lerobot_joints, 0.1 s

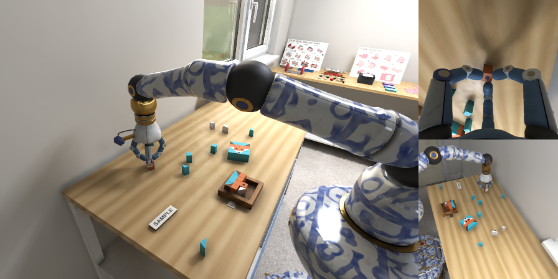R joints -18 70 -35 47 35 71 37, 692 58 33, 0 1 -100, 70 -71 -1, 19, tips 0 -18 133, 15 8 133, -15 8 133. Torso joints 510. Base. Camera 247 479 489, 40 -75 -52, -87 -50 5
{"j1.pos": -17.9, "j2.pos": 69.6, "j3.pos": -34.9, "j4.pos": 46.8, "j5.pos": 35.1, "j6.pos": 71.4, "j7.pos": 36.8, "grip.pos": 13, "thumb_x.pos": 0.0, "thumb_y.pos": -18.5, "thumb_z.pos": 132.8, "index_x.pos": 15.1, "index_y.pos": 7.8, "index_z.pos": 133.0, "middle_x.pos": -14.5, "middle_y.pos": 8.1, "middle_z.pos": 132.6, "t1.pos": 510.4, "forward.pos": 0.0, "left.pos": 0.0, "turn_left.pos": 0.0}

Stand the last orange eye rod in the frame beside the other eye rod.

{"j1.pos": -19.6, "j2.pos": 65.9, "j3.pos": -34.9, "j4.pos": 53.9, "j5.pos": 34.5, "j6.pos": 68.7, "j7.pos": 33.5, "grip.pos": 2, "thumb_x.pos": 0.0, "thumb_y.pos": -17.5, "thumb_z.pos": 132.0, "index_x.pos": 11.7, "index_y.pos": 6.2, "index_z.pos": 130.8, "middle_x.pos": -11.7, "middle_y.pos": 7.2, "middle_z.pos": 130.8, "t1.pos": 510.5, "forward.pos": 0.0, "left.pos": 0.0, "turn_left.pos": 0.0}
